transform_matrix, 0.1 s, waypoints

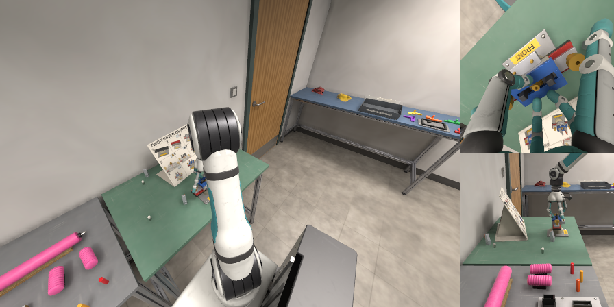R 461 -280 118, 0 0 -100, 99 -11 0, 36, tips 0 -26 146, 110 -35 132, 15 21 146, -15 21 146, -110 -35 132. Base. Camera -8 118 771, 47 -63 -63, -80 -60 0
matrix: 0.110 0.994 0.002 0.461 0.994 -0.110 -0.002 -0.280 -0.002 0.002 -1.000 0.118; gripper: 0.036; thumb: 0.000 -0.026 0.146; index: 0.110 -0.035 0.132; middle: 0.015 0.021 0.146; ring: -0.015 0.021 0.146; little: -0.110 -0.035 0.132
base: 0.000 0.000 0.000

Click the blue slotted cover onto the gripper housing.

matrix: 0.104 0.995 0.003 0.460 0.995 -0.104 0.003 -0.280 0.003 0.003 -1.000 0.120; gripper: 0.014; thumb: 0.000 -0.014 0.140; index: 0.105 -0.034 0.136; middle: 0.008 0.011 0.141; ring: -0.008 0.012 0.141; little: -0.105 -0.034 0.136
